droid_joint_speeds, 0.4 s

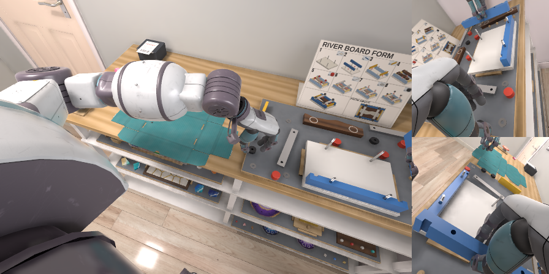R joints 67 48 -53 69 102 -89 -86, 711 -361 122, 0 0 -100, -17 99 0, 17, tips 22 39 153, 30 76 154, 6 77 154. L joints 54 57 -61 134 49 -65 27, 481 100 145, 0 0 -100, -71 70 0, 33, tips 21 -32 153, 30 -85 155, 6 -85 154. Torso joints 554. Base. Camera 109 40 674, 49 32 -81, 55 -84 0

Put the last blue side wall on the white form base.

[-0.10, 0.13, 0.05, 0.43, -0.11, 0.49, 0.87, 0.98, 0.000, 0.000, 0.000, 0.000, 0.000, 0.000, 0.000, 0.000, 0.000, 0.00, 0.00, 0.00, 0.00, 0.00, 0.00, 0.00, 0.72, 0.000, 0.000, 0.000, 0.000, 0.000, 0.000, 0.000, 0.000, 0.000, 0.001, 0.000, 0.000, 0.000]
